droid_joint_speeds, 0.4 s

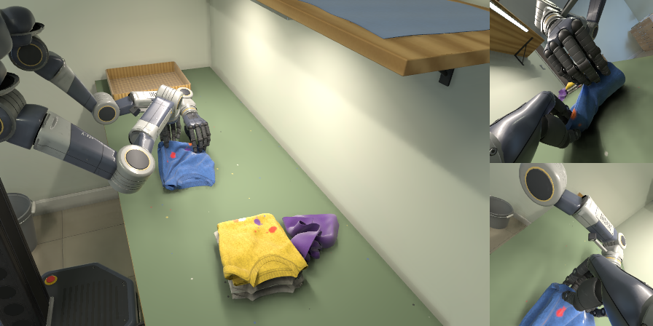R joints 7 59 -72 75 74 -65 -32, 447 121 870, 0 -1 -100, 0 100 -1, 2, tips 15 33 125, 24 50 125, 3 50 126, -13 48 122, -28 49 109. L joints 18 41 -5 39 74 -96 -102, 553 134 816, 6 -57 -82, -8 81 -58, 6, tips 15 -31 126, 22 -52 126, 3 -51 127, -13 -49 122, -28 -50 110. Torso joints 569. Base. Camera 370 -1060 1563, 24 79 -56, 96 -28 1

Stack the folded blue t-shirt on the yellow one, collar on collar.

[0.00, 0.00, 0.00, 0.00, 0.00, 0.00, 0.00, 1.00, 0.000, 0.000, 0.000, 0.000, 0.000, 0.000, 0.000, 0.000, 0.000, 0.000, 0.000, 0.000, 0.000, 0.000, 0.000, -0.01, 0.00, -0.01, 0.04, -0.01, 0.00, 0.04, 1.00, 0.001, -0.023, -0.008, -0.002, 0.014, -0.003, 0.000, 0.007, -0.004, 0.000, 0.000, 0.000, 0.000, 0.000, 0.000, 0.000, 0.000, 0.000, 0.000]
